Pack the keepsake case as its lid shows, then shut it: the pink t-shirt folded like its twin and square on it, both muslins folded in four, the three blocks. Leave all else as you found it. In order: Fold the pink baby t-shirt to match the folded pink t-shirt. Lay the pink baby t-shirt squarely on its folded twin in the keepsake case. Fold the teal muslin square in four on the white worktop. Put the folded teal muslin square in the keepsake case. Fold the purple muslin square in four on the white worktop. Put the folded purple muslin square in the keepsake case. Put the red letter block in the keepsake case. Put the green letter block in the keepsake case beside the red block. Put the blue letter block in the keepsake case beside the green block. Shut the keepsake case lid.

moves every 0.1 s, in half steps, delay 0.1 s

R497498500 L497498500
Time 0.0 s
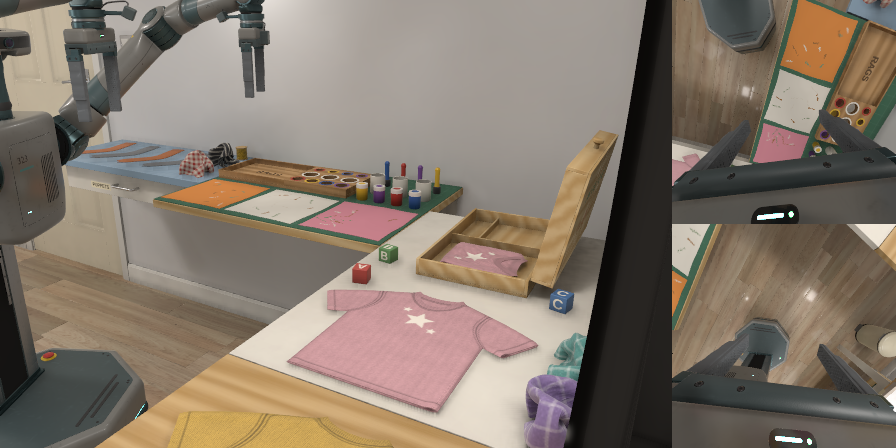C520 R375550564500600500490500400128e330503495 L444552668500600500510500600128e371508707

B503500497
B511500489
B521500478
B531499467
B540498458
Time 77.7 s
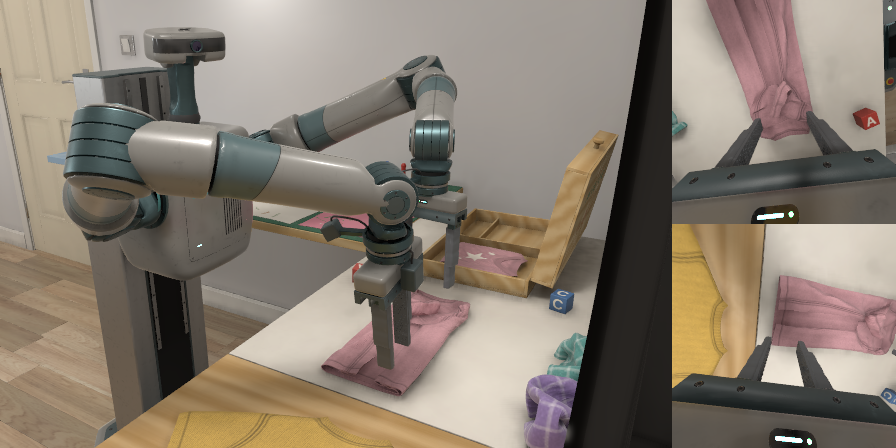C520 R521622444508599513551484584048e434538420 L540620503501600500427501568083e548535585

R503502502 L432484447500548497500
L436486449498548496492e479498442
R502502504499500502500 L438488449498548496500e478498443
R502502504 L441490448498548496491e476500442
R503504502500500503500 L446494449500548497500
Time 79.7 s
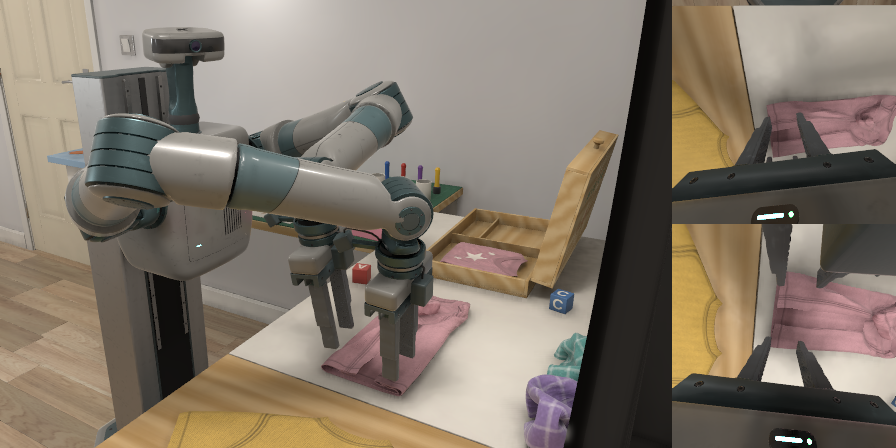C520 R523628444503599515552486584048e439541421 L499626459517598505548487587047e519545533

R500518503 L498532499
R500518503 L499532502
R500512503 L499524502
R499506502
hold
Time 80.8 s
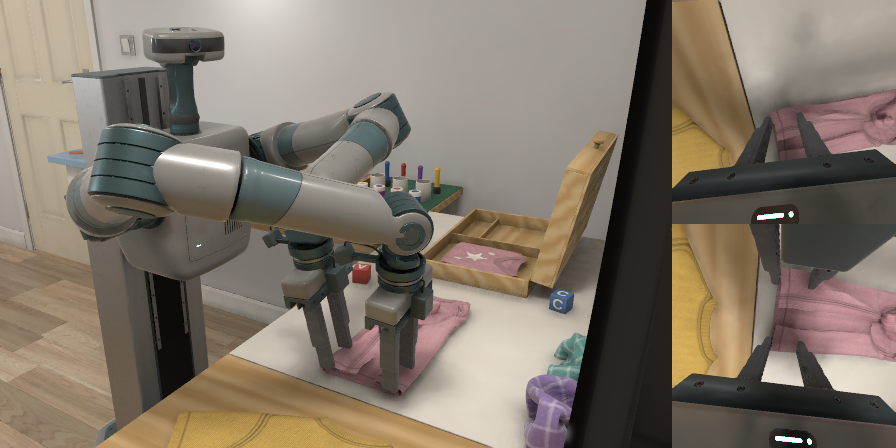C520 R523633444503599515552486584048e440544421 L499633459518598506550486585047e519550531

R498512499 L497510500
R499510502 L498510503
R499510502 L499512504
R499510502 L499512502
L499508502
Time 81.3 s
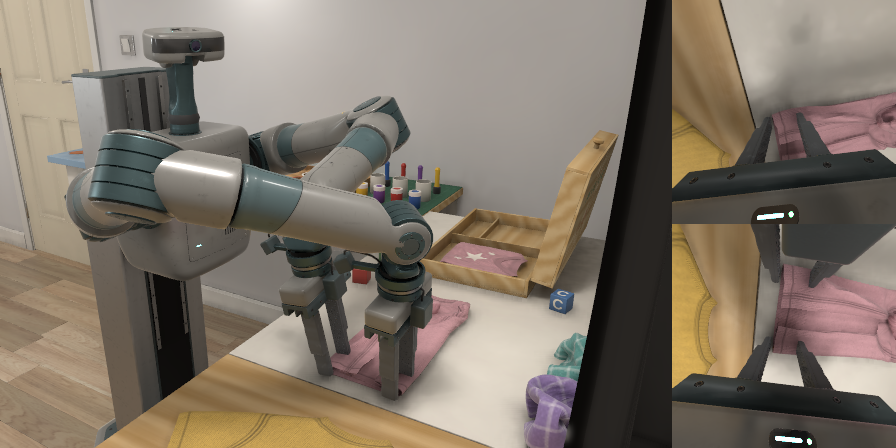C520 R523636443503599515552486584047e440545420 L498636458518598506550486585047e519551531

L499504502500500500497
hold
hold
hold
hold
R499504504500500500494 L502504504500500500497
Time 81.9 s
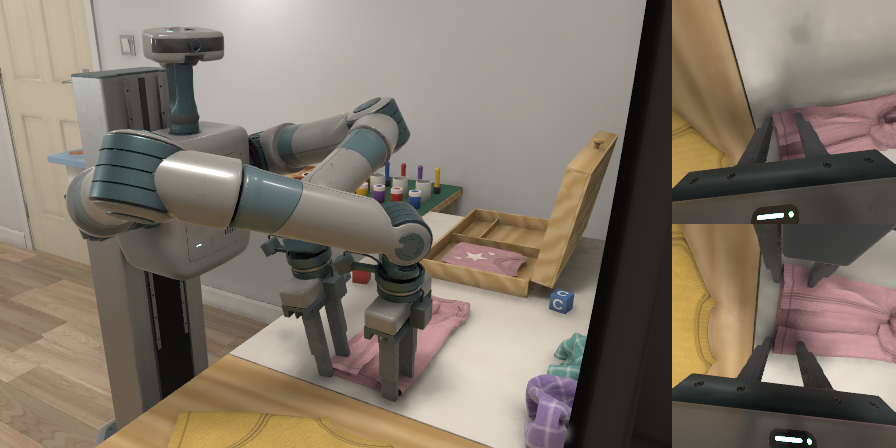C520 R523636443503599514552486584047e440545420 L498636458518598505550486585044e519551531

R502504507500500500489 L502504507500500500493
R503504510 L504504508
R503504510500500500495 L504502511500500500495
R504504511 L504502511
R504502511503500500494 L504502511501500498494
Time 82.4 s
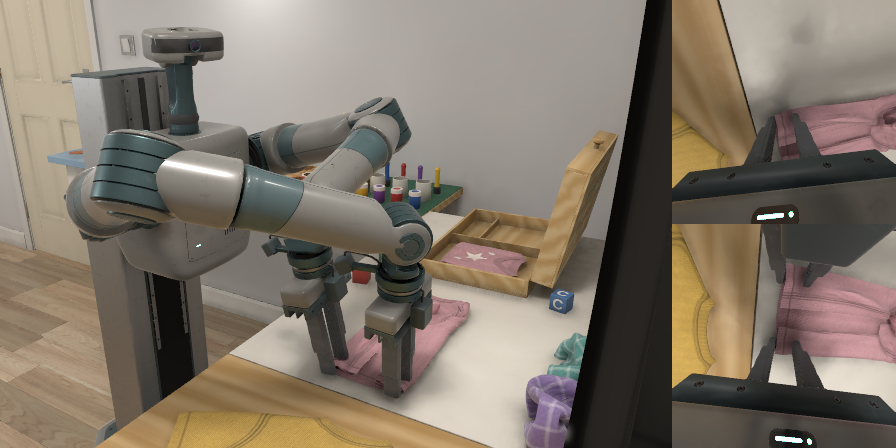C520 R523636444503599514552487584032e441545421 L498637459517598505550487585032e521551532

R506502512 L506502512
R506502512501500498495 L506502512503502500495
R506502512 L506502512
R506502512500500500494 L504502511500500500495
R504502511 L504502511
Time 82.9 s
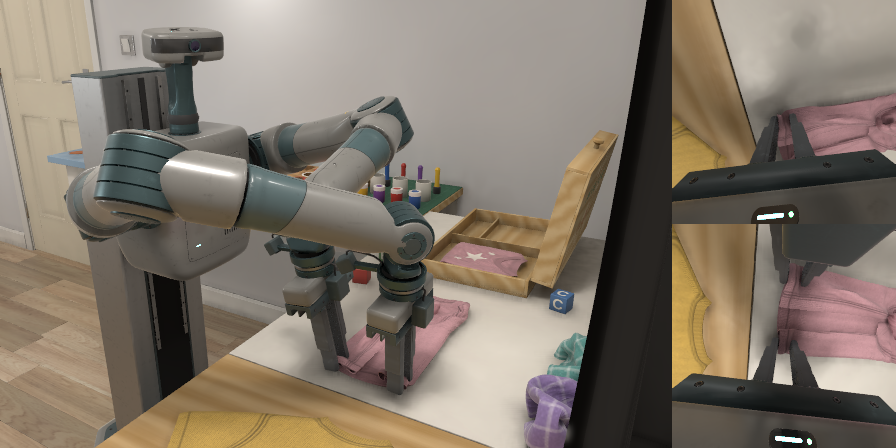C520 R524637445503599514552486584016e442545421 L499637460517598505551486585016e522551533

R504502511501498498492 L504500511501500498492
R504502511501498498492 L506500512501500498492
R504500511500500500495 L506500512501500498495
L506500509500500500500
hold
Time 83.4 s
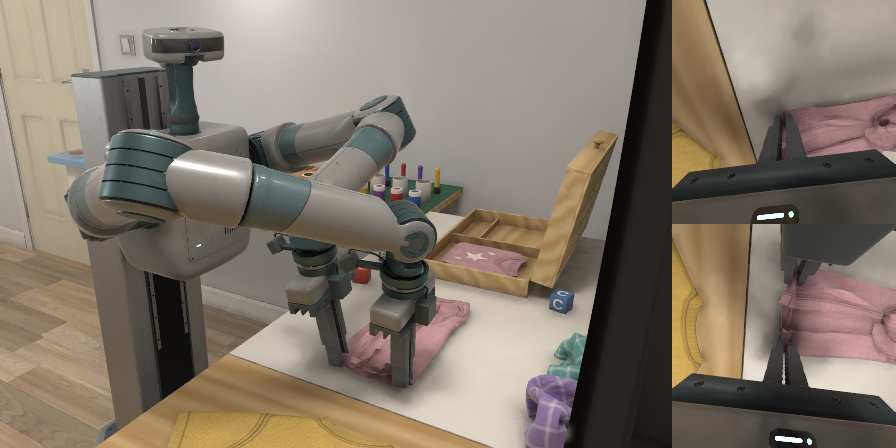C520 R525637447503599515552486584005e443545422 L500637462518598505551486585008e523551534

R500502503500500500500
hold
hold
hold
hold
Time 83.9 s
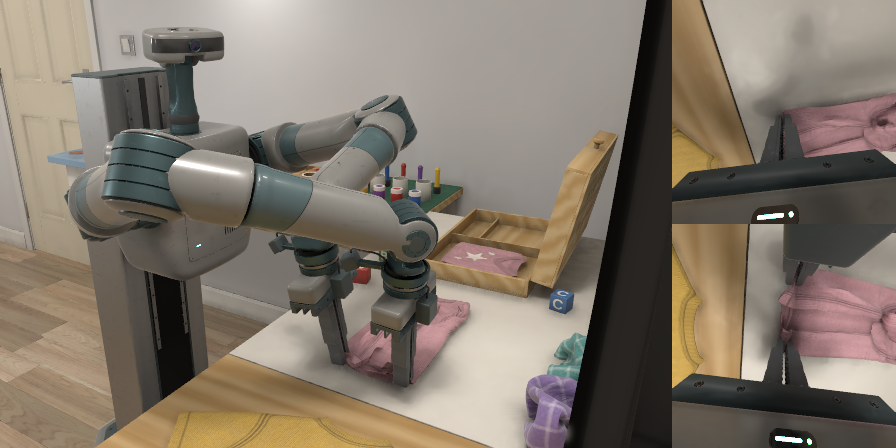C520 R525637447503599515552486584005e443545422 L501637462518598505551486585004e523551534

R499484504501500498500 L500482503501500498500
R501466506501500496500 L501464506
R504452508 L501450508503500500500
R504446511501500496500 L503446512503500500500
R506446515501500496500 L506448515504500498500
R508450516501500496500 L508450516
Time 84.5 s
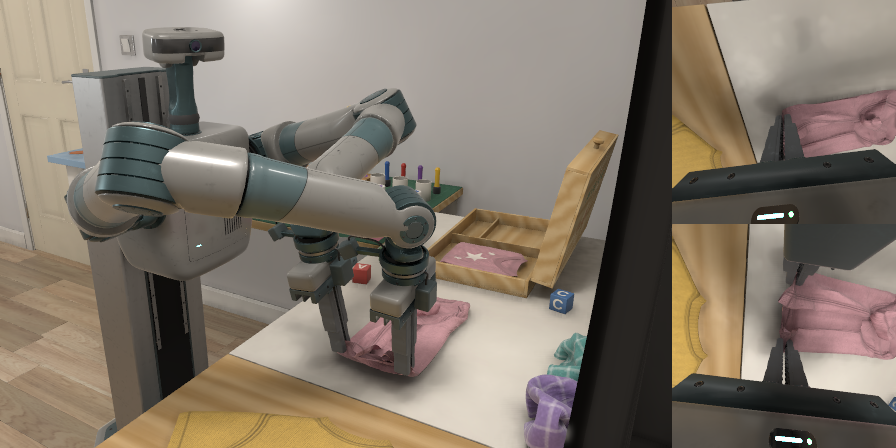C520 R526629449506599515551484584005e441541422 L501629464519598507551484585004e522546536

R510450520 L510450520
R514448525 L512450524501500498500e505468524
R517448530 L517448530
R518450536 L520450537
R523452540e526478529 L522454541
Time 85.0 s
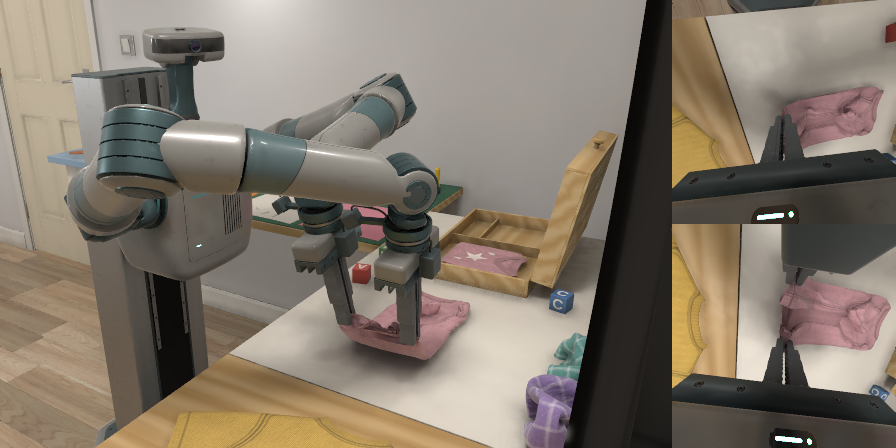C520 R529619453507598516551483584005e442537426 L504619468520598508550483585004e524538541

R525456544e528476533 L525458544
R527462548496500502500 L527462548498500503500
R529466552492500504500 L529464552492500507500
R533468560488500506500 L531468558488500509500
R535470564487500508500 L535472564487500508500
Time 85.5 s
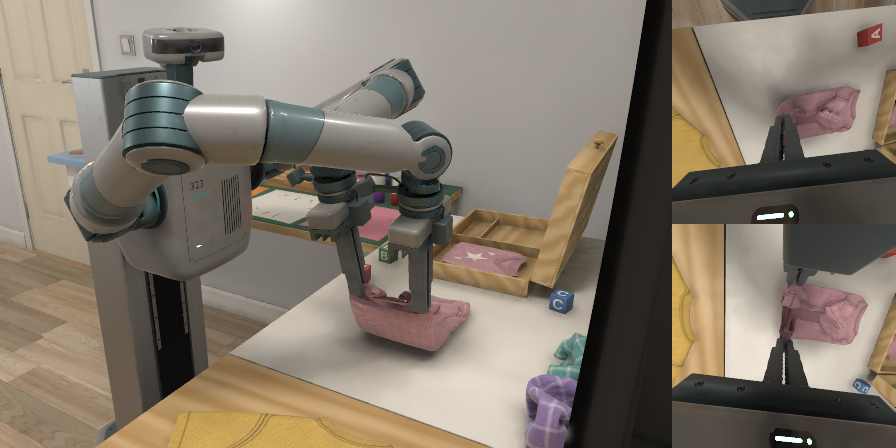C520 R535610463506599513551486585005e450530435 L510610478518598505551486585004e532534554

R536476565485500506500 L535478566487500508500
R536484565485500506500 L536484565487500508500e554500595
R536492565484500508500 L536492565486502509500e555508601
R536500565482500511500 L536500565484502511500e555518606
R538508566480500513500 L536508565480502513500
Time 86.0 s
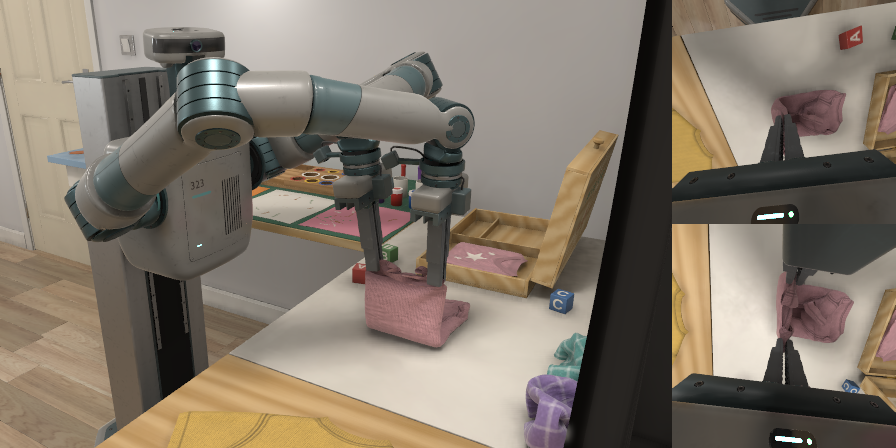C520 R543606476499600502552498585005e464527452 L518607491512599495552498585004e544534576

R536514565479500512500 L536512565480502513500
R534518561480500510500 L534516561480502513500
R531520556480500510500 L532520557480500513500
R527522550480500510500 L527524550482500511500
R525526546480500510500 L525528546483500510500
